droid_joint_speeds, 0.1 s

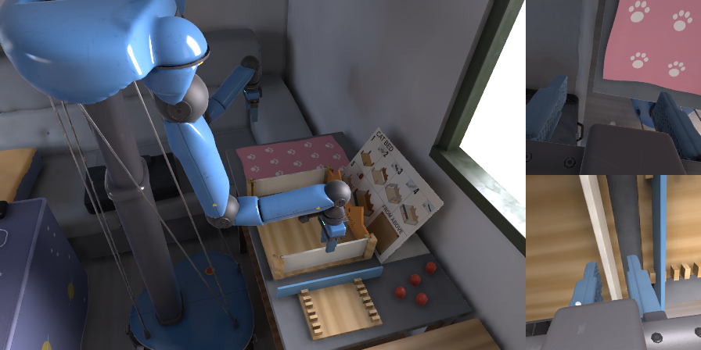R joints 10 4 100 0 -103 -10, 453 -282 140, 1 0 -100, -1 -100 0, 30. L joints 35 4 112 0 -115 -35, 378 427 202, 0 0 -100, 0 -100 0, 94. Torso joints 778. Base. Camera 68 -931 1082, 19 72 -67, 97 -26 0

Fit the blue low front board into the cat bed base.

[0.47, 0.01, -0.17, 0.00, 0.20, -0.44, 0.68, 0.00, -0.01, 0.01, 0.00, 0.00, 0.00, 0.00, 0.000, 0.000, 0.000, 0.00]
